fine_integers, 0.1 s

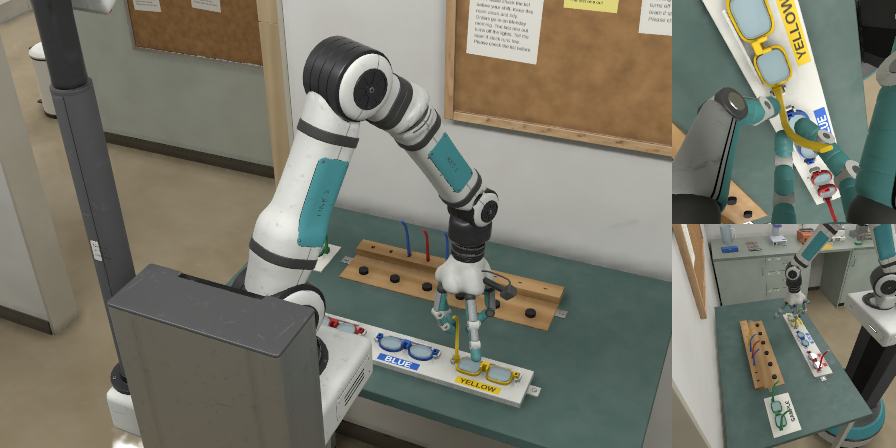R 400 -176 105, -13 2 -99, -25 97 5, 21, tips 0 -19 146, 113 -37 129, 11 15 146, -11 15 146, -113 -37 129. Base. Camera -775 -559 1146, 74 40 -55, 44 -89 -5
39976,-17557,10544,3820,-29924,-554,2100,0,-1883,14624,11262,-3660,12940,1077,1457,14630,-1111,1486,14619,-11310,-3668,12895,0,0,0

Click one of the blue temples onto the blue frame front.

40862,-17250,11076,3820,-29928,-551,2117,0,-1887,14592,11185,-3655,13015,1045,1448,14666,-1153,1546,14605,-11288,-3707,12924,4,2,0
